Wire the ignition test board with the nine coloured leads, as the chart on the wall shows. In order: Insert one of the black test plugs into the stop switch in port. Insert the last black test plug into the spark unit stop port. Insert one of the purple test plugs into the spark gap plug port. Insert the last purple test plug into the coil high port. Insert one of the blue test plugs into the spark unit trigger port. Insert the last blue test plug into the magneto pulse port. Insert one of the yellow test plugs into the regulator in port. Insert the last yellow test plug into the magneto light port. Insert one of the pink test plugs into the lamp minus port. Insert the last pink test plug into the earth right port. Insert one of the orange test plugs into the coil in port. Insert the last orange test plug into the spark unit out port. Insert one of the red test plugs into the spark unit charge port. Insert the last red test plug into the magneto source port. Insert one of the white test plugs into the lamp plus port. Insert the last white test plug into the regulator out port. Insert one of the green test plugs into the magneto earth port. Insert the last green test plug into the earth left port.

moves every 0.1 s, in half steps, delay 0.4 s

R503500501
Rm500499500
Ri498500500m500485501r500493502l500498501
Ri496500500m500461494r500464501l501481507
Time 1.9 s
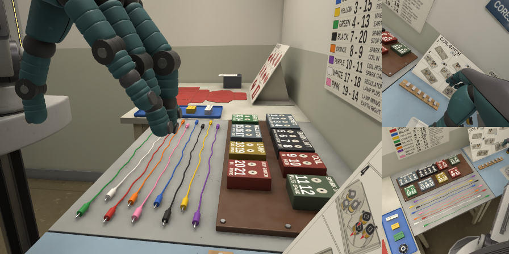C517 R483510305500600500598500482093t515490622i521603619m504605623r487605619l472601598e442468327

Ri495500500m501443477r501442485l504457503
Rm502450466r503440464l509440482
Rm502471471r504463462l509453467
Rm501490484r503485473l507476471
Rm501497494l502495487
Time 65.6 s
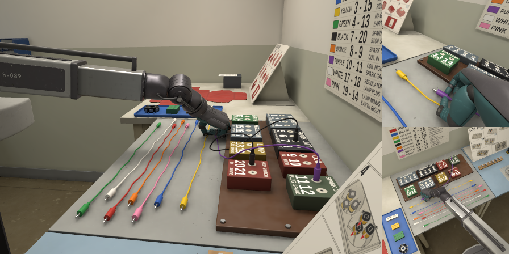C517 R517576477498593538600498509000t519536603i519557603m507534582r492530575l483531567e466530449

R501474497t500502499i501496498m500499496r500499496
R501476497m500500497r500499496l500501498
R501484497r500500497
Rt500503498m500501499
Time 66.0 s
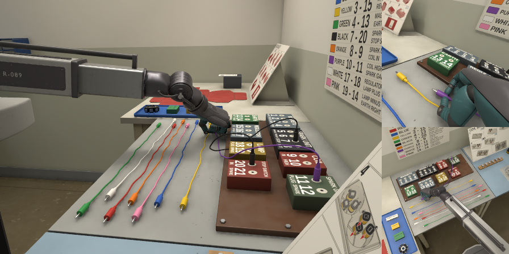C517 R518574477497592538600499509000t518537604i519557604m507532577r492529571l483530562e467528449

hold
hold
R502488479491500500500
R502478457480500500500
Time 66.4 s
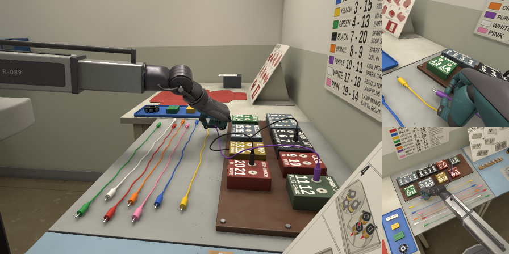C517 R518570477497592538600499509000t518537604i519558604m507532574r492528567l483531559e467524449

R505476438472500502500i501495497r500501498
R508478426467500500500i501494497m500500499
R511478418462500500500t501504497i501493496m500500498r500500497l501500500
R514476416462500500500t501505497r500500497l501500499
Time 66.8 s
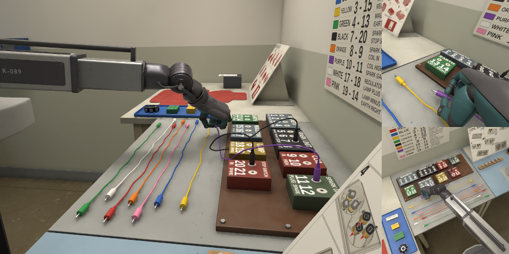C517 R518568474498594534600499509000t518537604i519558604m507533573r492528567l483531559e467523449

R517476417461500500500t500506496i501492495m500500498
R521476416460500499500t500507496r499500497
R525478416458500499500t501508495i502491494
R527480419460500499500m500500499
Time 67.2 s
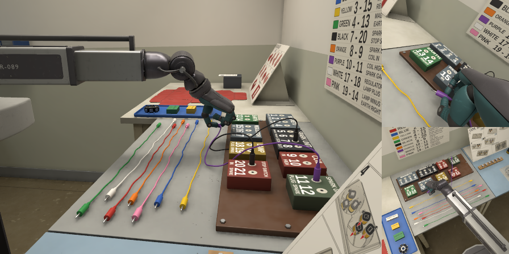C517 R520564458498600510600501509000t518537604i519557604m507533572r492529566l483531558e468515445

R532482421460500499500
R536486424461500500500
R540490424459500501500
R544490427460500499500
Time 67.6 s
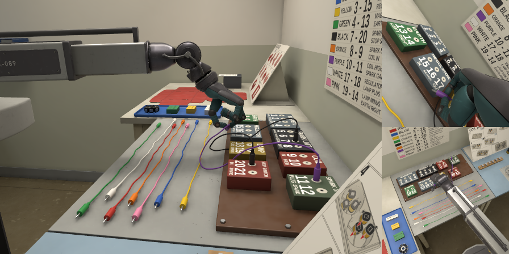C517 R525559439499598481600503508000t518537604i519557604m507533571r492529565l483531557e472510441

R549490429460500499500
R553492434460500499500
R558492438460500499500
R561494441460500499500
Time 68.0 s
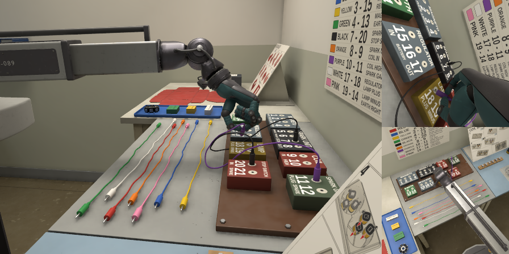C517 R533555422499588453600505507000t518537604i519557603m507533570r492529565l483531557e480509439

R564494447460500499500
R566494452460500499500
R563496460464500499500
R555500466469498499500
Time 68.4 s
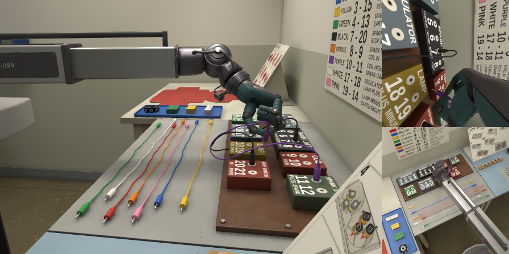C517 R545552407499571430600506505000t518537604i519557603m507533570r492529565l483531557e491512437

R538510478479498498500
R519520489488498499500
R507514497t500507496i502492496
Rt500504497i501495497
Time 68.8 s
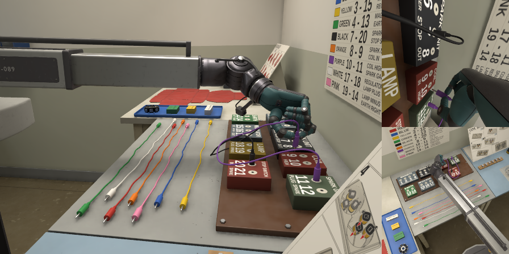C517 R558550397499550413600506503000t518537604i519557603m507533570r492529565l483531557e504519437

R501500497500500500500t499503498i500495498m500500501l500500501
Rt500503498r500501499l500500502
R499500498i501495497m500500502
hold
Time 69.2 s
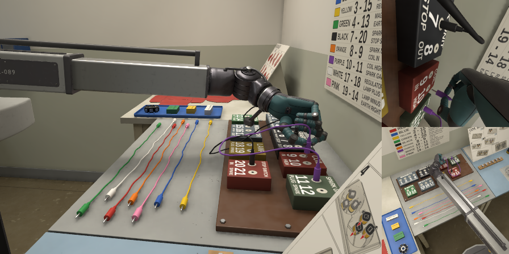C517 R562553395500543410600506503000t518537604i520557604m507533570r492529565l483531557e509525437

hold
hold
hold
R499502498503500497500
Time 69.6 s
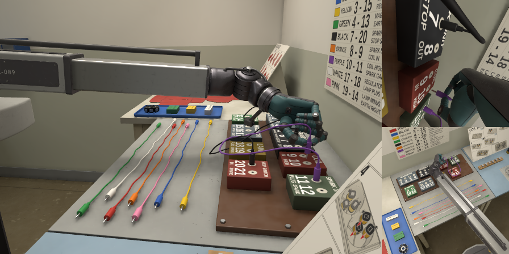C517 R562553395500543410600506503000t518537604i519558604m507533571r492529565l483531558e509525437

R499506498504500494500
R499510498
R499512498
R499510498
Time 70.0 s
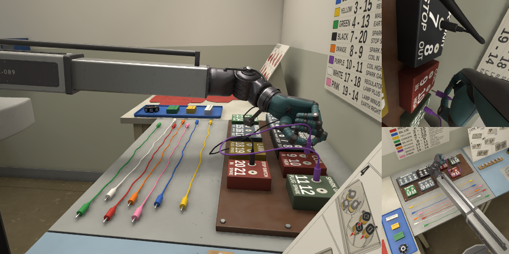C517 R562553395500543410600505503000t518537604i519558604m507533572r492529565l483531558e509525437

R499510498
hold
hold
R501494497t501505497i501493496
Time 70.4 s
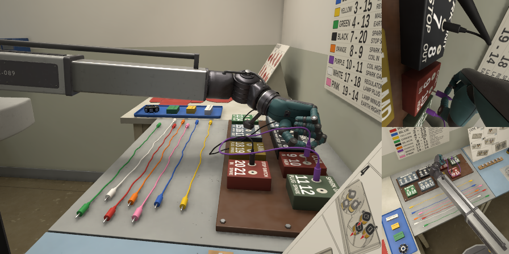C517 R562555395501544410600503503000t518537604i519558604m507533572r492529565l483531558e509527436

R501484497i501492496m500500499l501500500
R499486498i501493496m500500498r500500498
R499494498t501503498i501495497m500500499
Rl501500501
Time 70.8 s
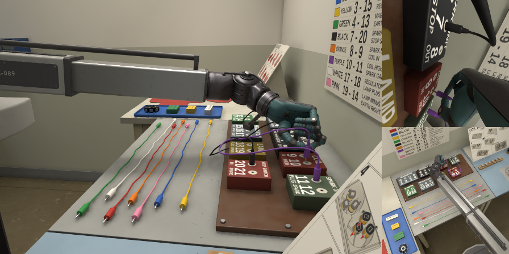C517 R562555395502544410600503503000t517537604i519558604m507533572r492529565l483531558e509528436

Rm500500501r499500499
Rm500500502l501500502
hold
R499500498498500501500
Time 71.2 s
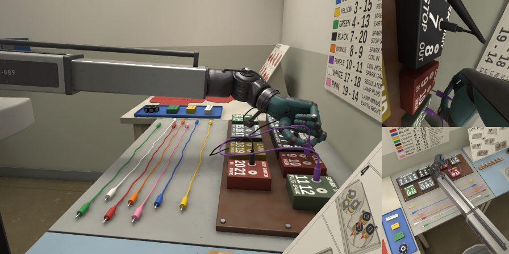C517 R562553395501544410600503503000t518537604i519557604m507533571r492529564l483531557e508526436

R502502499496500500500
R502504499492500497500
R501504497492500497500
R499504498493500499500
R499506498
R499508498
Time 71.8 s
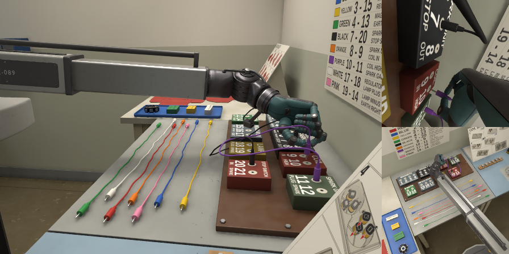C517 R562554395501543410600503503000t518537604i519557604m507533572r492529565l483531558e509527437

R501510497
hold
R499502498
R499502498
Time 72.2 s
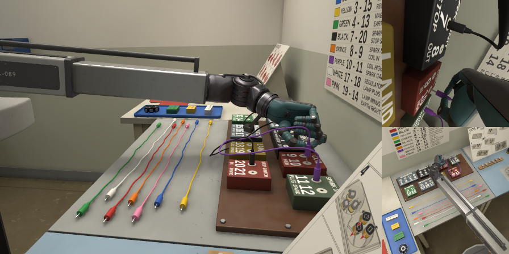C517 R562554395502538408600502503000t518537604i519557604m507533572r492529565l483531558e508530438

hold
hold
R502500499t501506496i501492495m500500501r500501500l501500502
Rt501510494i502489493
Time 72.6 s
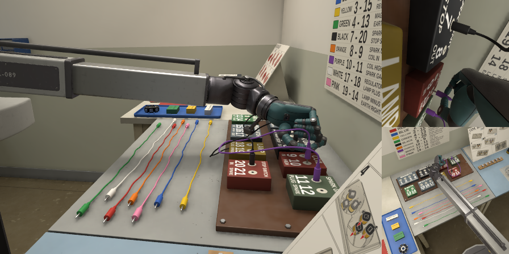C517 R562556395502538408600502503000t518537604i519557604m507533572r492529565l483531558e509531438

R502504499t501511493i502488492m500500499r500500498l501500500
R501508497t501509495i502490494m500500498
R501510497t502510494i502490494
R499510498t503512492i501488492m500500498l501500500
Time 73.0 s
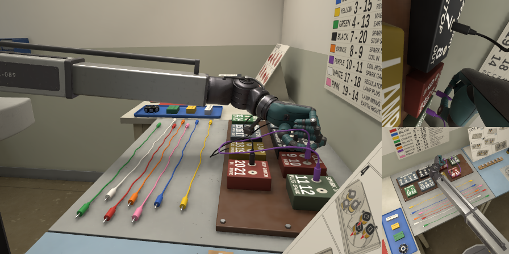C517 R563556395502538408600502503000t518537604i519557604m507532573r492529565l483531558e509531438

R499508498t503515490i501487491
Rt504517488i504485489
Rt504519487i504484488l501501500
Rt504520484i504482486
